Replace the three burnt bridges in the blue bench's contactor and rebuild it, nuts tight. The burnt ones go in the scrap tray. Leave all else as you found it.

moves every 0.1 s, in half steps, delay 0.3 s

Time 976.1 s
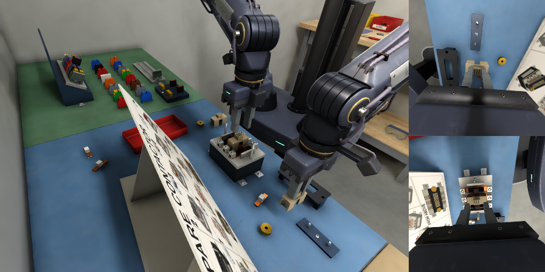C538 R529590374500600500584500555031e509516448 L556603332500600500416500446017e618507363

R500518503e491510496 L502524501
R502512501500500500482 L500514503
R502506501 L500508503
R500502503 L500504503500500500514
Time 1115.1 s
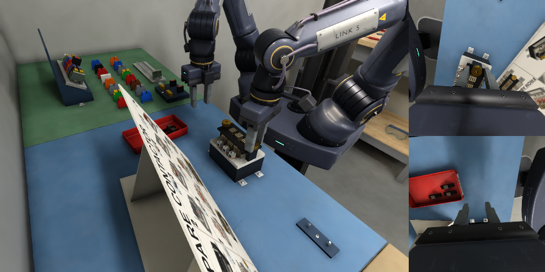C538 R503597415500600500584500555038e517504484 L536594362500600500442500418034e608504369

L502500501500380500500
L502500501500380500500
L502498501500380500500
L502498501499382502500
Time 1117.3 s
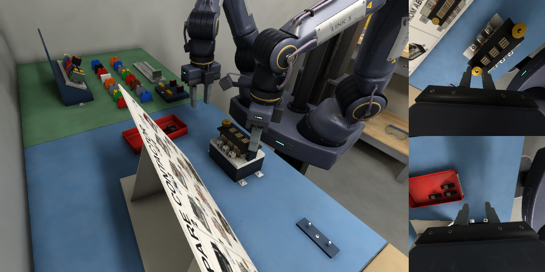C538 R503597415500600500584500555038e517504484 L537594362500600500535500594023e602499386

L502498501500608500500
L502498501500608500500
L502500501500610500500
L502500501500608500500
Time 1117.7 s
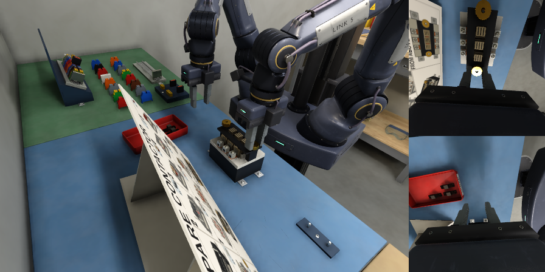C538 R503597415500600500584500555038e517504484 L537594362500600500589500545023e604500382

L502500501500608500500
L502500501500610500500
L502500501500610500500
L502500501500608500500
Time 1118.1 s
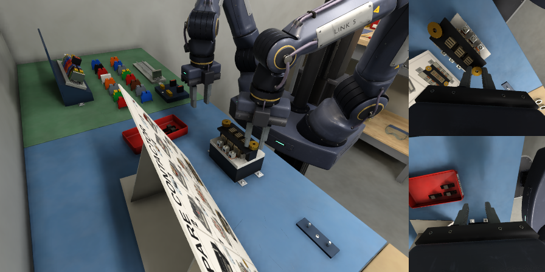C538 R503597415500600500584500555038e517504484 L537594362500600500594500466023e605501378

L502500501500608500500
L502500501500608500500
L503500500500608500500
L503500500500604500500
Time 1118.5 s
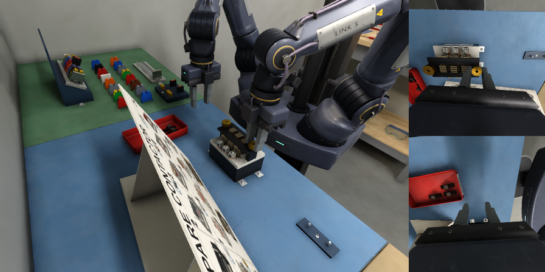C538 R503597415500600500584500555038e517504484 L536594362500600500539500408023e607502374

L503500500500584500500
L503500500500564500500
L503500500500554500500
L502500501500552500500
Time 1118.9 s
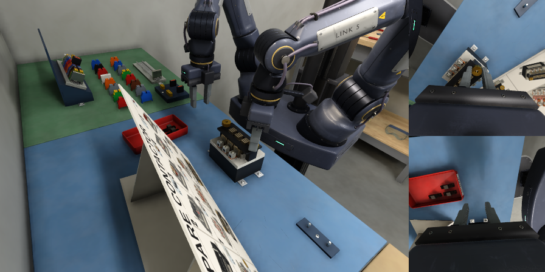C538 R503597415500600500584500555038e517504484 L536594362500600500460500408023e608504370

L502498501500486500500
hold
hold
hold
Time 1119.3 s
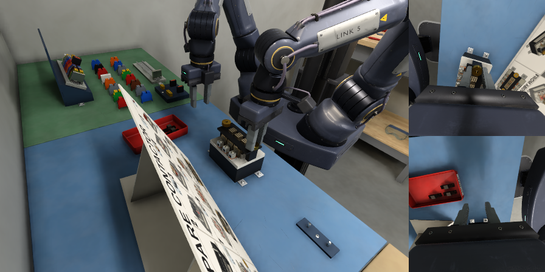C538 R503597415500600500584500555038e517504484 L537594362500600501426500433023e608505368

hold
L502498501500498500515
hold
hold
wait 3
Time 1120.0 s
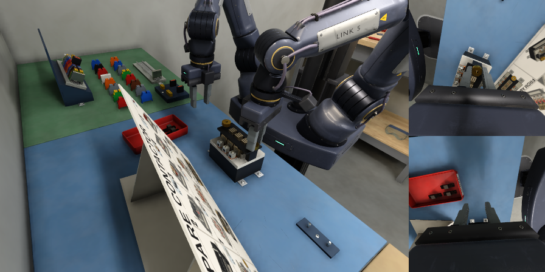C538 R503597415500600500584500555038e517504484 L537594362500600501436500423023e608504369

L502494501
L502480501
L504458498500500500522
L513430485
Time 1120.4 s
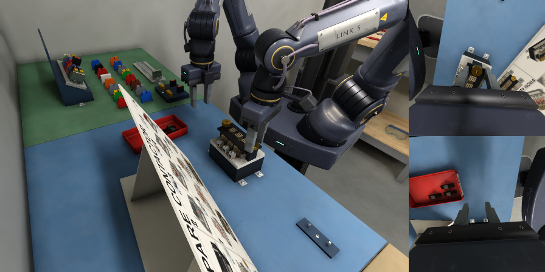C538 R503597415500600500584500555038e517504484 L537594362500600501436500423038e608504369

L527418465
L548436441
L563460420
L569484412
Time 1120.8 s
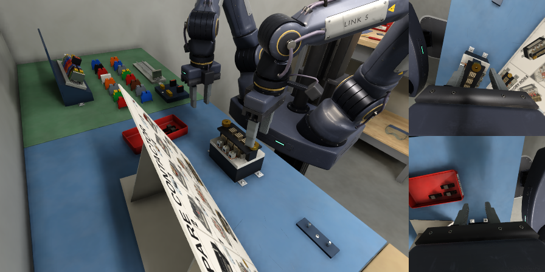C538 R503597415500600500584500555038e517504484 L538585360500600501436500423060e612503370

L565494416
L548500441
L530500462497500500500
L513498485
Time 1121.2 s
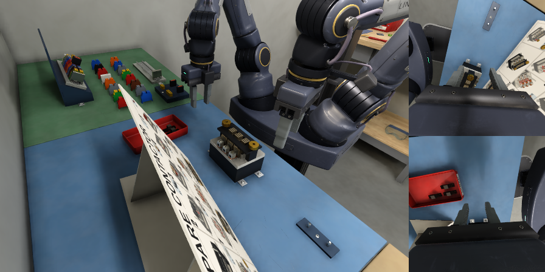C538 R503597415500600500584500555038e517504484 L550576344500600501437500423060e622502372

hold
hold
hold
L502500501
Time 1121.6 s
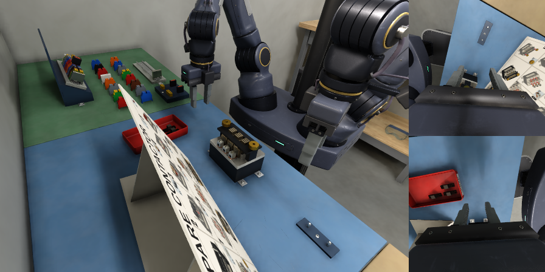C538 R503597415500600500584500554038e517504484 L557576335499600500436500423060e625502372

hold
hold
hold
hold
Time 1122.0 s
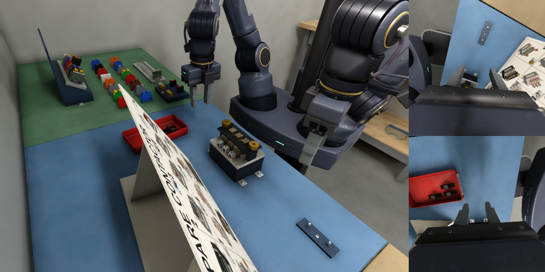C538 R503597415500600500584500555038e517504484 L557576335500600500436500423060e625502372

hold
hold
hold
